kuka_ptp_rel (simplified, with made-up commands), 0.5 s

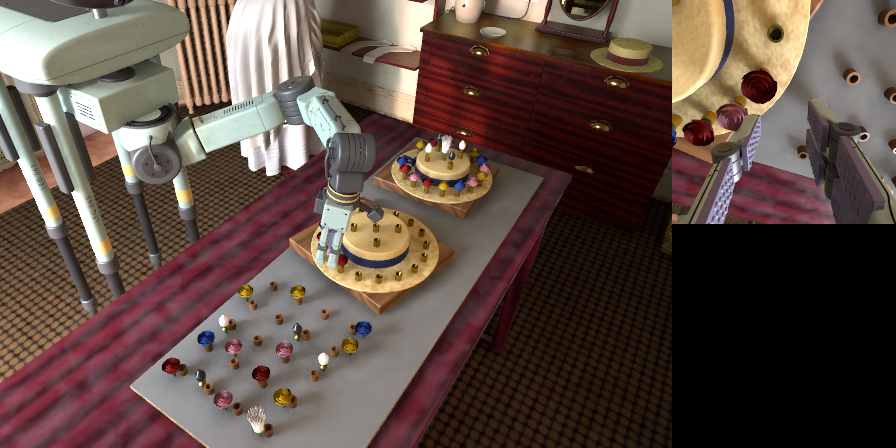R joints -55 105 80 95 -114 -102 114, 702 37 935, -16 -6 -99, 38 -92 0, 39. Torso joints 601. Base. Camera 1152 -604 1639, -44 64 -63, 82 57 1

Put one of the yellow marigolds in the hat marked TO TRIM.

PTP_REL {A1 3.66, A2 -0.83, A3 1.18, A4 7.65, A5 -0.12, A6 4.88, A7 -11.02}
